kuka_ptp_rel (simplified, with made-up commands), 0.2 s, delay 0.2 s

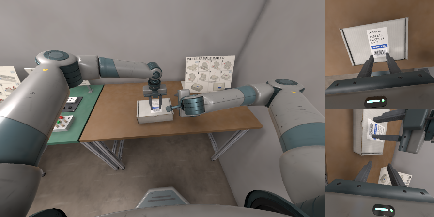R joints 80 38 -95 136 27 -92 5, 606 -128 179, 76 5 -64, 64 4 76, 60. L joints 95 13 -107 87 96 -75 76, 628 5 111, 0 0 -100, 6 -100 0, 46. Torso joints 795. Base. Head -4 47. Camera 136 -7 639, 67 -5 -74, -7 -100 0

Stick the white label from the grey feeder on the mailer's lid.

R: PTP_REL {A1 -0.11, A2 0.05, A3 -0.08, A4 -0.02, A5 -0.18, A6 0.09, A7 0.01}
L: PTP_REL {A1 1.90, A2 2.44, A3 -0.07, A4 1.95, A5 1.27, A6 -0.62, A7 -0.83}
L: GRIP(60.4)
SET_torso({t1 1.1})
